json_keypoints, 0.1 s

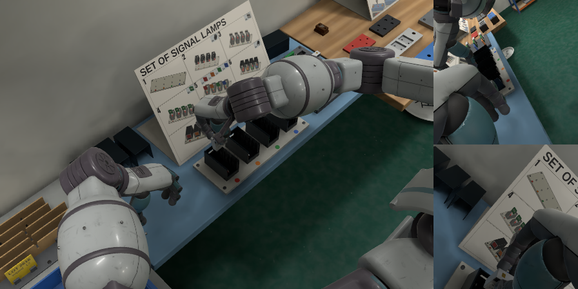R 670 118 136, -2 -14 -99, 100 -1 -2, 11, tips 22 41 152, 30 73 154, 6 73 154. L 598 382 165, 0 0 -100, 1 100 0, 62, tips 21 -16 153, 30 -99 155, 5 -99 155. Base. Camera 62 722 1173, 44 -44 -78, -71 -71 0
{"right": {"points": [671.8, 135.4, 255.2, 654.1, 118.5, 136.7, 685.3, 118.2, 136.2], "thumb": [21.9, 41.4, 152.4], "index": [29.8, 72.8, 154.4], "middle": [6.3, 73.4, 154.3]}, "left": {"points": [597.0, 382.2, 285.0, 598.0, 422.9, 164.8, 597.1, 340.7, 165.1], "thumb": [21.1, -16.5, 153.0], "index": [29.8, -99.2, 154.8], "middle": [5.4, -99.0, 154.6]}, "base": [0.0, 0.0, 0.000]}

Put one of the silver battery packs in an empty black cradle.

{"right": {"points": [669.8, 146.8, 249.2, 658.4, 129.7, 130.5, 678.4, 129.5, 130.3], "thumb": [22.4, 51.9, 149.1], "index": [29.5, 65.1, 151.9], "middle": [6.5, 68.7, 152.3]}, "left": {"points": [596.8, 381.3, 285.2, 597.9, 422.0, 165.0, 597.0, 339.7, 165.3], "thumb": [21.3, -16.5, 152.9], "index": [29.7, -99.4, 154.9], "middle": [5.4, -99.1, 154.6]}}
